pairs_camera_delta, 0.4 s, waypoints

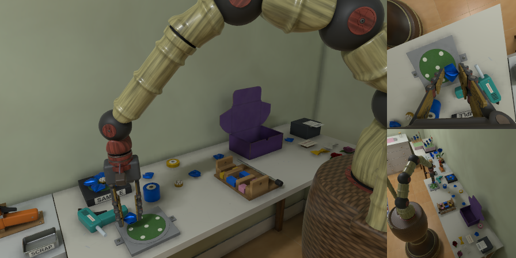R -186 250 776, 5 94 35, -96 13 -23, 38. Base. Camera 564, -3 -94 -35

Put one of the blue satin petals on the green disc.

position x=-1 y=+14 z=+4 rotation rx=-0.1 ry=+0.1 rz=+0.3 grip=-1 | base forward=+0 left=+0 turn_left=+0.0
